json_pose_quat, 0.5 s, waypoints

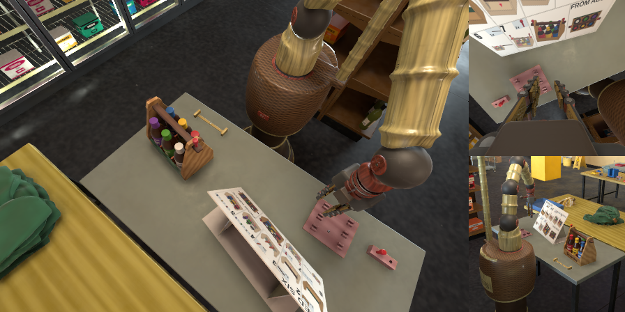R 491 376 221, -1 0 -100, -40 -92 0, 34. Base. Camera 795 222 812, -39 -22 -89, -60 79 6
{"arm": {"position": [0.491, 0.376, 0.221], "rotation": [0.001, 0.979, -0.205, -0.004], "gripper": 0.034}, "base": [0.000, 0.000, 0.000]}

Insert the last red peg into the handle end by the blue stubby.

{"arm": {"position": [0.453, 0.562, 0.153], "rotation": [-0.003, 0.965, -0.263, -0.006]}}
